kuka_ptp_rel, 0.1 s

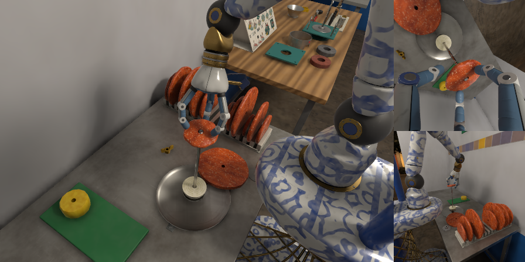R joints 21 10 30 123 24 54 -112, 382 139 321, -12 40 -91, -24 88 41, 66, tips 0 -41 146, 35 21 146, -35 21 146. Torso joints 591. Base. Camera 173 558 767, 33 -62 -71, -85 -53 7

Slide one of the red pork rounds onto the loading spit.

PTP_REL {A1 -0.02, A2 0.50, A3 -0.07, A4 0.26, A5 -0.08, A6 -0.67, A7 -0.24}
GRIP(65.7)
